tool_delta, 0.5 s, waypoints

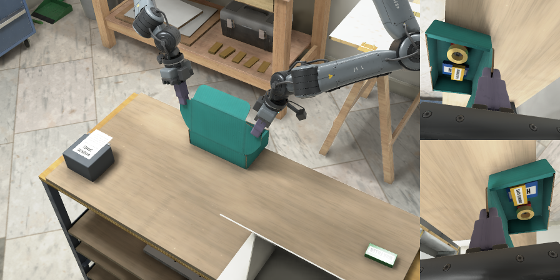R -154 1187 1329, 17 92 -35, 69 14 71, 2. L 74 1187 1174, -38 92 3, -42 -14 -90, 2. Base. Camera 1380, -4 72 69, 100 6 0

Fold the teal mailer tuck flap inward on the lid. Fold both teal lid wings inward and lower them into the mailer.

R497495509529493528499 L498505509471494472498 B500500500
